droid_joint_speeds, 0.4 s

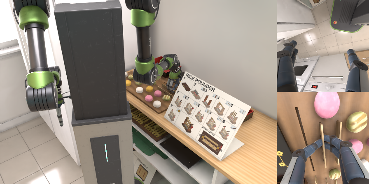R joints 37 -3 87 -15 -56 -151, 378 -466 35, -8 14 -99, -47 87 16, 0, tips 0 -7 144, 12 7 147, -12 7 146. L joints 3 -49 131 0 -108 0, 145 224 124, 25 1 -97, -97 -5 -25, 126, tips 0 75 145, 12 -74 147, -12 -74 147. Torso joints 837. Base. Camera -1011 -32 987, 82 -12 -56, -16 -99 -2

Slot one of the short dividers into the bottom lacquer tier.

[0.06, 0.01, 0.26, 0.01, -0.31, 0.10, 1.00, 0.000, 0.000, 0.000, 0.000, 0.000, 0.000, 0.000, 0.000, 0.000, 0.00, 0.00, 0.00, 0.00, 0.00, 0.00, 0.00, 0.000, 0.000, 0.000, 0.000, 0.000, 0.000, 0.000, 0.000, 0.000, 0.000, 0.000, 0.000, 0.000]
